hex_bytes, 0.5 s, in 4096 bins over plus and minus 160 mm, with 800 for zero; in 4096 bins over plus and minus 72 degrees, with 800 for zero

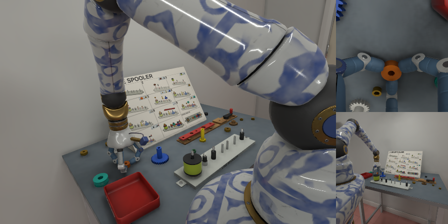R -174 384 534, -1 100 0, -83 -1 -56, 23, tips 0 -21 132, 16 9 132, -17 9 132. Base. Camera 1185, -3 35 94, 100 8 0

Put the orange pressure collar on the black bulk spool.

A755F55278007FA8B7F128008008007EF7F07F48127F97F7800800800
